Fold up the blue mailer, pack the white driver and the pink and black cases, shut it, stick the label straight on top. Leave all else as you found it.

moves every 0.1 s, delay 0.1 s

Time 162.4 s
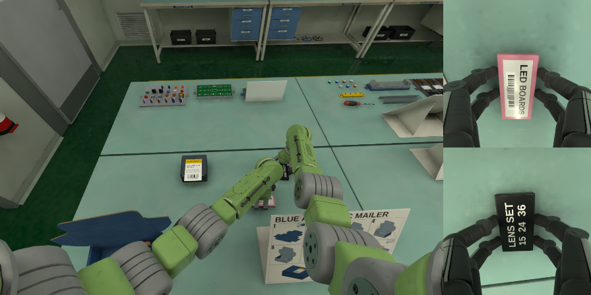C551 R577703375500600500401500514045t518469646i518529646m482530646r482469646e561615303 L541703336500600500505500600050t518534646i518467646m482467646r482534647e487621283 E500552

Lt500483496i500525493m500525493
hold
R499497498
hold
L499498498
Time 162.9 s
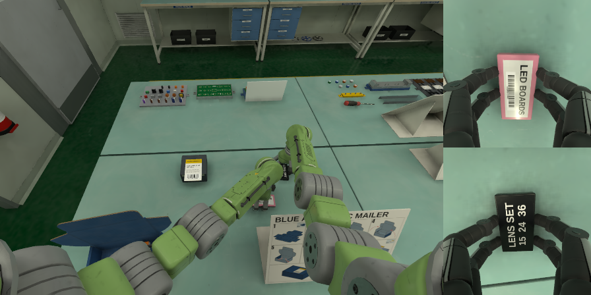C551 R577703375500600500401500514044t518469646i518529646m482530646r482470646e561615303 L541703336500600500505500600049t518533646i518468646m482468646r482533646e487621283 E500552

hold
hold
R499492499 L497490498
R499484499 L494479496
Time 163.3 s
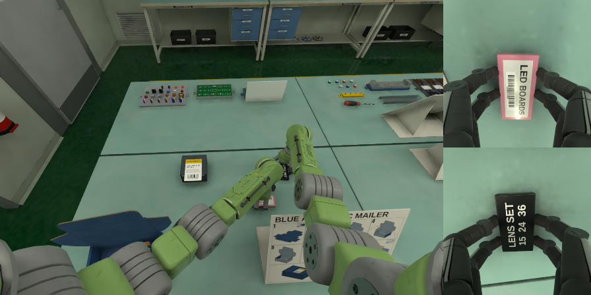C551 R577702375500600500401500514044t518469646i518529646m482530646r482470646e561615303 L540703336500600500505500600049t518533646i518468646m482468646r482533646e487621282 E500552

R499476498 L491469493500496500500
R498472496 L487465490500491500500
R498469496 L485467487500485500500
R499470495500498500500 L483474485499479500500
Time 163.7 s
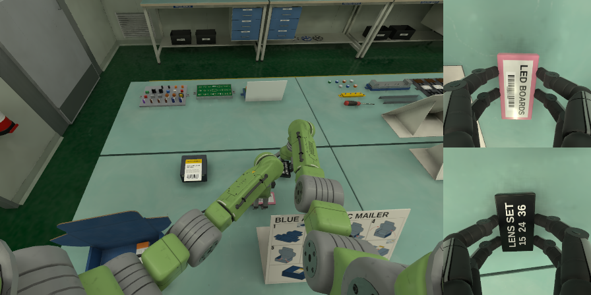C551 R576692375500600500401500514044t518469646i518529646m482530646r482470646e560614299 L537690333501600501496499600049t518533646i518468646m482468646r482533646e481621276 E500552

R500471493500497500500 L483480486499477501500
R500472491499496500500 L484483487499476501500
R500474491499496500500 L485485486499476500500
R499477492499497500500 L485486486499477500500
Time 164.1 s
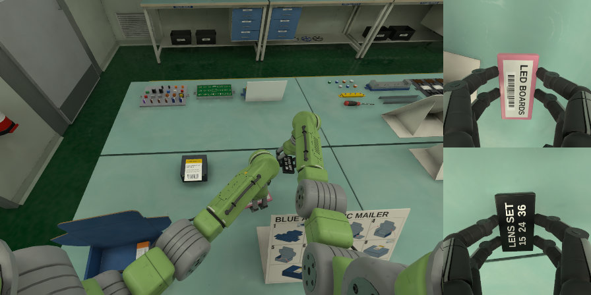C551 R577682373500600501400500510044t518469646i518529646m482530646r482470646e560613297 L531682329500600501468499595049t518533646i518468646m482468646r482533646e477620272 E500552

R499482493499497500500 L486487487499479501500
R499487494 L488488489500482501500
R499493496500499500500 L490491491500486500500
L493494493499489500500
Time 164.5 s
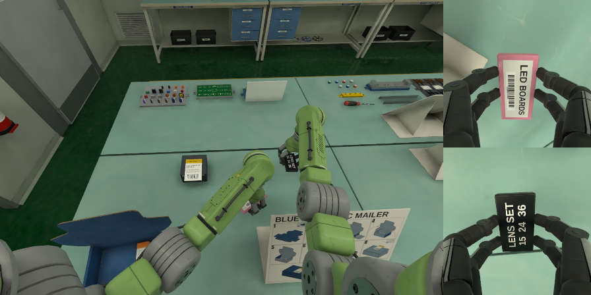C551 R577674370500600500400500506044t518469646i518529646m482530646r482470646e560612294 L525677324500600501441499580049t518533646i518468646m482468646r482533646e472619268 E500552

L495497496
hold
L499499499500500500500
hold
